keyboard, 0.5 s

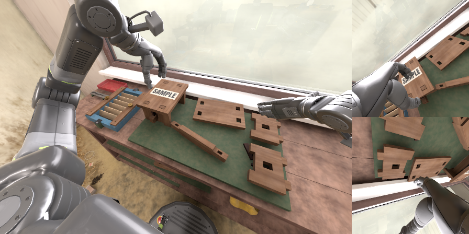R 413 316 349, 57 20 80, -61 75 25, 96, tips 15 -30 113, 21 123 113, 4 123 114, -13 124 110, -29 119 91. L -79 207 373, 0 100 0, -42 0 -91, 62, tips 15 -9 124, 24 -85 126, 6 -85 125, -10 -40 66, -21 -39 60. Base. Camera 527, -4 73 68, 100 5 0

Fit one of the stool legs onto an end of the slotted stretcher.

R> d3 f3 w4 k12 e7 j15 L> f1
